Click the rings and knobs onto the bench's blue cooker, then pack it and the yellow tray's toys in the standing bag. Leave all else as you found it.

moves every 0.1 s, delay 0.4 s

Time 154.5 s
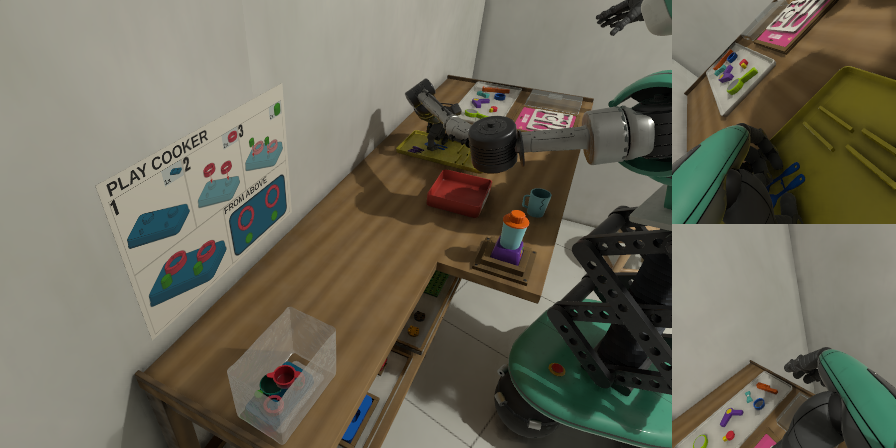C537 R698586611424564514509490599096t515488623i521606624m504606625r487607622l472604602e782628568 L574663565501600499433500426016t517475606i517432608m506456574r490460566l479461560e582613470

Lt500498500i500505500
Lt500500499i500501499
L500501500t500497498i500503498m500500497r500500498l500500498
Lr500500497l500500497
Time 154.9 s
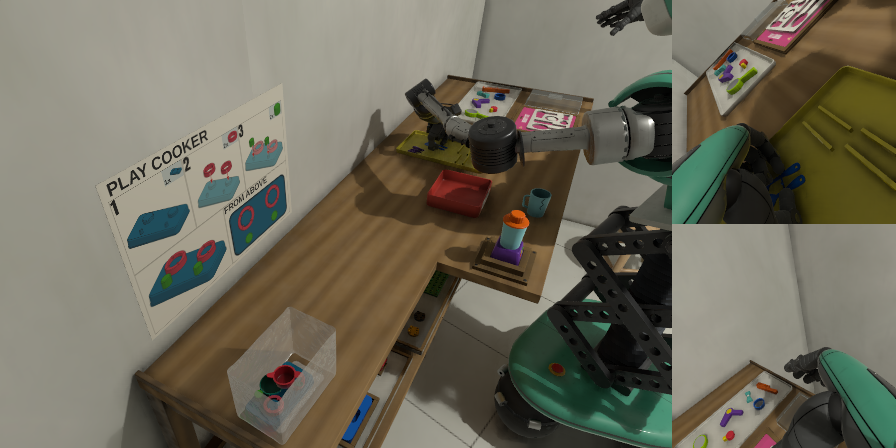C537 R698586611424564514509490599096t515488623i521606624m504606625r487607622l472604602e782628568 L574663564501600499433500426008t517470606i518438608m506456574r490460566l479461560e582613470

L500501500t501496499i501504499m500500497
Li501505498m500500497r500500497l501500497
Lt500497498m500500497r500500497
Lm500500497l500499498
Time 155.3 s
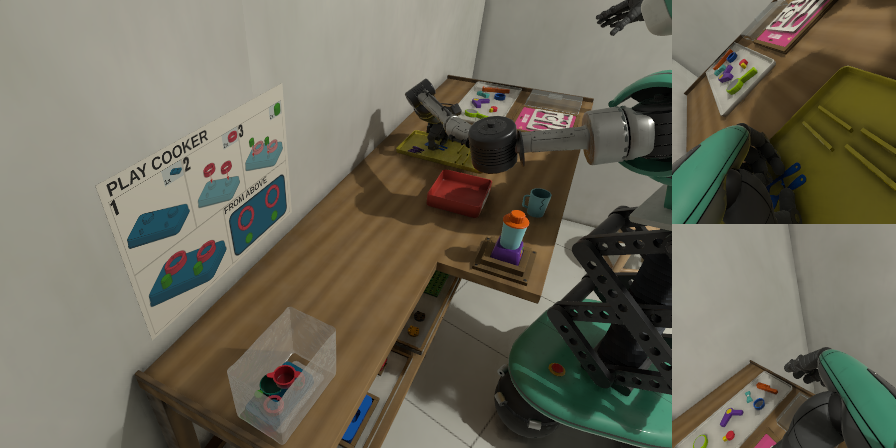C537 R698586611424564514509490599096t515488623i521606624m504606625r487607622l472604602e782628568 L574663564501600499433500426008t518470606i518439608m507456573r490460565l479461559e582613470

Lm500500497r500499497l500499498
hold
Lm500500497r499499498l500499498
L500500500
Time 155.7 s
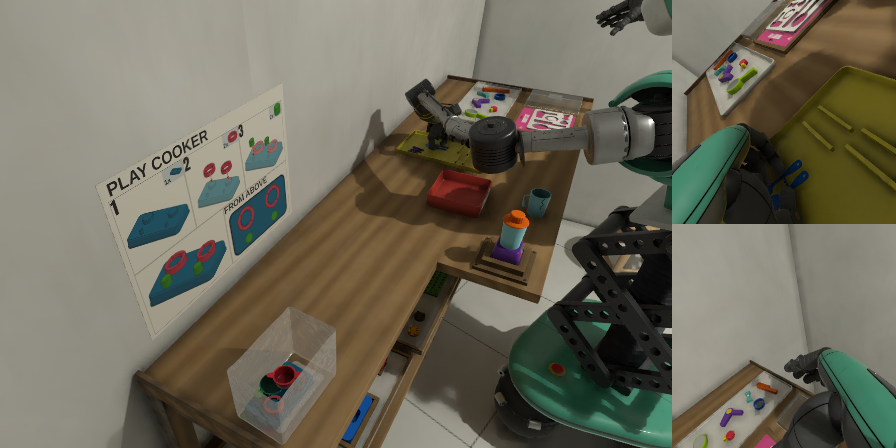C537 R698586611424564514509490599096t515488623i521606624m504606625r487607622l472604602e782628568 L574663564501600499433500426007t518469606i518439607m507456569r491460561l479461555e582613470

L500498500
L500495500t499497498i501505498m500499500r500498499
L500487500
L500478500
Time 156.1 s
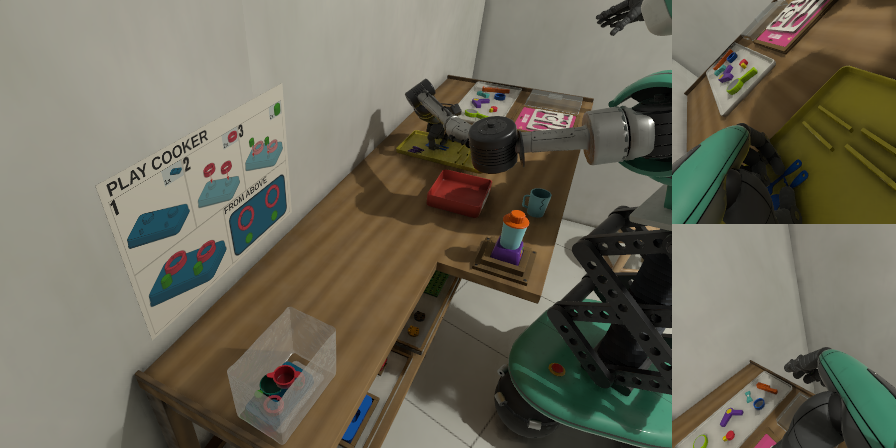C537 R698586610424564514509490599096t515488623i521606624m504606625r487607622l472604602e782628568 L574663564501600499433500426006t518469606i518439608m507456565r490459558l479459553e582613470

L500470500
L500466500
L500468500
L500475500
